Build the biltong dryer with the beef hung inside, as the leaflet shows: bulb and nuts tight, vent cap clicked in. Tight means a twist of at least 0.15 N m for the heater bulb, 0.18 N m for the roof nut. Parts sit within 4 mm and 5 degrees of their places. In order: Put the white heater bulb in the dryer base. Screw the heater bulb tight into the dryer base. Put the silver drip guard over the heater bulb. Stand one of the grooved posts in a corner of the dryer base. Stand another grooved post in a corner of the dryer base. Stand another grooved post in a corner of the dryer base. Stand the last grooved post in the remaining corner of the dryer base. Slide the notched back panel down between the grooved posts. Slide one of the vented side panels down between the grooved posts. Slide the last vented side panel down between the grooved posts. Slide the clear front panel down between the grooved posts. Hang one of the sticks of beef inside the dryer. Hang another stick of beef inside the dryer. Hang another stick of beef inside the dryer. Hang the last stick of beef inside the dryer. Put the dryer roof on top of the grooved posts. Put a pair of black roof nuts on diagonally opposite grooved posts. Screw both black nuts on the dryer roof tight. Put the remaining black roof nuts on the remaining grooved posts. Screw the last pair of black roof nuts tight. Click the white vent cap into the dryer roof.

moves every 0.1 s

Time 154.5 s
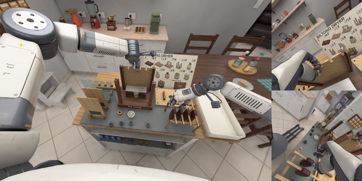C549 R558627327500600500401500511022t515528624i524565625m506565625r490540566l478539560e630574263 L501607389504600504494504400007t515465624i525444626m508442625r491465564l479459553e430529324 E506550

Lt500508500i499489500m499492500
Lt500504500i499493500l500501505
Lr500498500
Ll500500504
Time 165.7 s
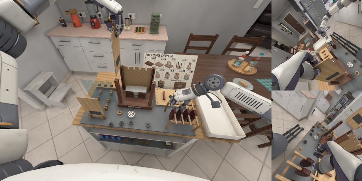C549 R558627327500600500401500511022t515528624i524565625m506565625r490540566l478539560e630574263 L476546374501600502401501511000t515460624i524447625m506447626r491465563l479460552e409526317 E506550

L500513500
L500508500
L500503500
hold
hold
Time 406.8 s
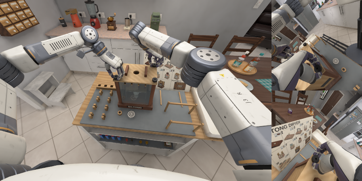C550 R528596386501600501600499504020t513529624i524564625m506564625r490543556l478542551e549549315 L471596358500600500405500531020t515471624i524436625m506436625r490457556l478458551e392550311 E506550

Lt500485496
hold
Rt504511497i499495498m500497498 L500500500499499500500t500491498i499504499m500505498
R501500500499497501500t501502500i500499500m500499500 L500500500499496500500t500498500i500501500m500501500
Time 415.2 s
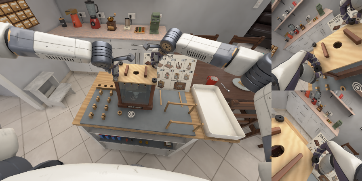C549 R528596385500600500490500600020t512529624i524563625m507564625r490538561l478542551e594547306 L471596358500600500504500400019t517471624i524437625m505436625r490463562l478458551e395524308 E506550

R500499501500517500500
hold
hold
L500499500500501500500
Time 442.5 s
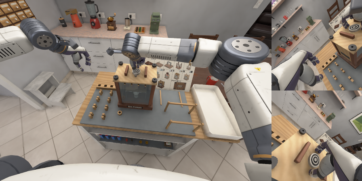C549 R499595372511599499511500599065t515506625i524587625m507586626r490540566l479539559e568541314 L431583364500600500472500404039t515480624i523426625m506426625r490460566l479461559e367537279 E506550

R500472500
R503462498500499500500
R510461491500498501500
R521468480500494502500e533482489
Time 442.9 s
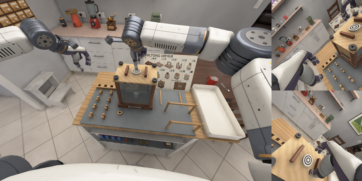C549 R502581370510600499509500600065t515507625i524587625m507586626r490540566l479539560e570536312 L431583364500600500472500404039t515480624i523426625m506426625r490460566l479461559e368537279 E506550

R533479470500491503500
R543489463499489503500
R547495458499488504500
R546498457499488504500
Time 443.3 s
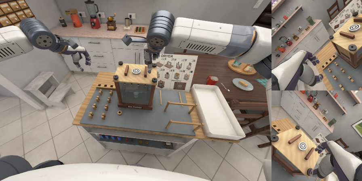C549 R517577355505600500494500600065t515507625i524587625m507586626r490540566l479539560e592533304 L431582364500600500472500404039t515480624i523426625m506426625r490460566l479461559e367537279 E506550

R545499458499488504500e563507462
R543499460499488503500
R538499464499489503500
R529500473499492502500
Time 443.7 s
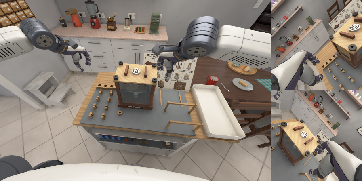C549 R532576341501600501480499598065t515507625i524587625m507586626r490540566l479539560e614537290 L431582364500600500472500404039t515480624i523426625m506426625r490460566l479461559e367537279 E506550

R519500483499495502500
R509500493
hold
hold
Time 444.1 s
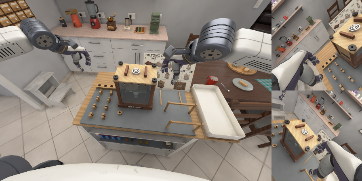C549 R536576337500600500477500597065t515507625i524587625m507586626r490540566l479539560e620538283 L431583364500600500472500404039t515480624i523426625m506426625r490460566l479461559e367537279 E506550

hold
hold
hold
hold
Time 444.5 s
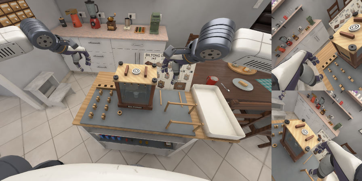C549 R536576338500600500477500597065t515507625i524587625m507586626r490540566l479539560e619538284 L431583364500600500472500404039t515480624i523426625m506426625r490460566l479461559e367537279 E506550

hold
hold
hold
hold
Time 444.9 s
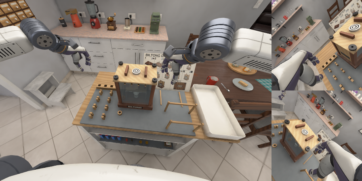C549 R536576338500600500477500597065t515507625i524587625m507586626r490540566l479539560e620538284 L431583364500600500472500404039t515480624i523426625m506426625r490460566l479461559e368537279 E506550

hold
hold
hold
hold
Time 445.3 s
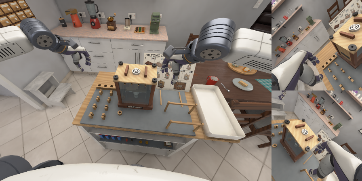C549 R536576338500600500477500597065t515507625i524587625m507586626r490540566l479539560e619538284 L431583364500600500472500404039t515480624i523426625m506426625r490460566l479461559e367537279 E506550

done
